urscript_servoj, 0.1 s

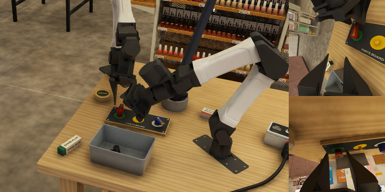R joints 64 -23 149 13 102 13, 204 -65 40, 46 48 -74, -73 69 -1, 44. L joints 38 -24 145 10 74 86, 256 32 121, 40 -67 -63, -47 45 -76, 40. Camera 941 927 828, -55 -65 -52, -79 60 9
servoj([1.1131, -0.4065, 2.6062, 0.2332, 1.7736, 0.2228]) # right
rq_move(106) # right
servoj([0.6641, -0.4273, 2.5354, 0.1808, 1.2867, 1.5046]) # left
rq_move(120) # left

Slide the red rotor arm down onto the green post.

servoj([1.1252, -0.5246, 2.5521, 0.4018, 1.7782, 0.2354]) # right
